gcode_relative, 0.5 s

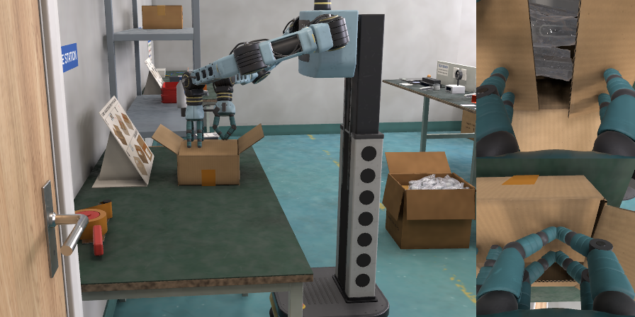R 407 -41 883, 3 27 -96, -100 8 0, 0, tips 19 -4 130, 19 6 130, -19 4 130, -19 -5 130. L 516 31 884, 0 4 -100, 8 100 4, 112, tips 18 67 131, 19 -66 131, -19 -66 131, -19 68 130. Base. Camera 519 2045 1328, -8 -97 -25, -100 8 -1

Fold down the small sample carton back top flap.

T1 G91 G1 X-36.8 Y-2.4 Z72.2 A-4.4 B4.4 C-21.9 S0.4
T1 M100 (thumb) 0.0 1.7 -1.5
T1 M100 (index) 0.0 -1.7 -2.5
T1 M100 (middle) 0.0 -1.7 -2.5
T1 M100 (ring) 0.0 1.7 -2.5
T2 G91 G1 X0.2 Y-0.3 Z-3.6 A-1.0 B0.1 C0.0 S111.7
T2 M100 (thumb) -0.1 -2.0 0.0
T2 M100 (middle) 0.0 -0.8 -1.0
T2 M100 (ring) 0.0 -2.3 1.4
